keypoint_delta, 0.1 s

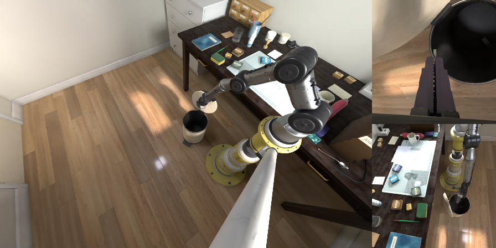R 108 866 598, -11 93 35, 10 36 -93, 1. Camera 1386, 0 89 45, 100 0 0

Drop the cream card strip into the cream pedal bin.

R491549490497503493497500501
